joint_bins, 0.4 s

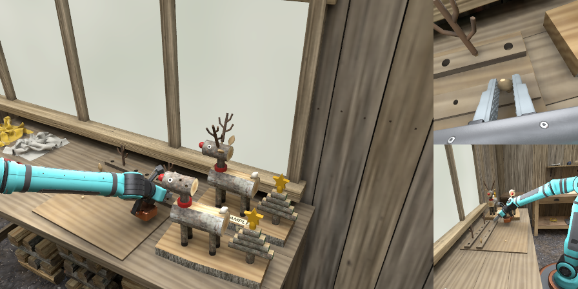R joints 27 -8 122 49 28 116, 666 -217 56, 77 1 -64, 1 -100 0, 21. Base. Camera -168 -979 930, 73 47 -50, 55 -84 1

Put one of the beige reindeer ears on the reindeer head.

123 131 95 60 163 195 0 128 128 128
